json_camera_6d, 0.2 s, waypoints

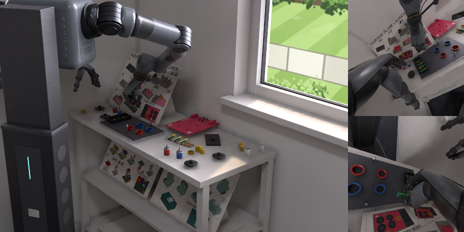R -177 -47 2331, 25 82 52, -96 27 4, 0, tips 16 37 123, 25 60 125, 6 45 64, -14 43 57. L -396 -133 2270, -1 94 34, -72 23 -65, 96, tips 17 13 122, 29 -106 123, 6 -107 125, -18 -107 121. Base. Camera 849, 0 -94 -34
{"right": {"position": [-0.177, -0.047, 2.331], "rotation": [0.104, 0.509, -0.855, -0.963, 0.266, 0.041], "gripper": 0.000, "thumb": [0.016, 0.037, 0.123], "index": [0.025, 0.060, 0.125], "middle": [0.006, 0.045, 0.064], "ring": [-0.014, 0.043, 0.057]}, "left": {"position": [-0.396, -0.133, 2.270], "rotation": [0.691, 0.251, -0.678, -0.723, 0.227, -0.652], "gripper": 0.096, "thumb": [0.017, 0.013, 0.122], "index": [0.029, -0.106, 0.123], "middle": [0.006, -0.107, 0.125], "ring": [-0.018, -0.107, 0.121]}, "base": [0.000, 0.000, 0.000]}

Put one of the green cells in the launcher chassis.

{"right": {"position": [-0.214, -0.057, 2.369], "rotation": [0.275, 0.469, -0.839, -0.915, 0.396, -0.078], "gripper": 0.000, "thumb": [0.018, 0.047, 0.120], "index": [0.024, 0.051, 0.121], "middle": [0.006, 0.045, 0.064], "ring": [-0.014, 0.043, 0.057]}, "left": {"position": [-0.396, -0.133, 2.269], "rotation": [0.690, 0.250, -0.679, -0.723, 0.227, -0.652], "gripper": 0.096, "thumb": [0.017, 0.013, 0.122], "index": [0.029, -0.106, 0.123], "middle": [0.006, -0.107, 0.125], "ring": [-0.018, -0.107, 0.121]}, "base": [0.000, 0.000, -0.001]}
